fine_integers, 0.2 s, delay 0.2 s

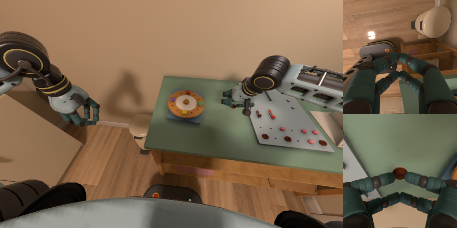R 508 -232 73, 38 -3 -92, 6 100 -1, 12, tips 19 -14 109, 19 14 109, -19 5 108, -19 -6 108. L 323 316 127, 0 -1 -100, 98 -17 0, 0, tips 18 5 130, 19 -8 130, -19 -8 130, -19 6 130. Base. Camera 127 8 456, 60 6 -80, 11 -99 0
50833,-23190,7320,844,27485,-326,1194,1856,-1370,10864,1857,1444,10922,-1857,508,10759,-1857,-573,10759,32346,31573,12655,24004,20132,-47,0,1850,481,13012,1857,-831,13039,-1857,-770,13026,-1857,553,13009,0,0,0

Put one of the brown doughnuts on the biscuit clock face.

55735,-11282,7263,1360,27410,-307,0,1856,-728,10430,1857,343,10104,-1857,-213,10220,-1857,152,10218,32336,31633,12636,23994,20123,-59,0,1849,244,12915,1857,-514,12872,-1857,-373,12915,-1857,162,12889,19,21,-5
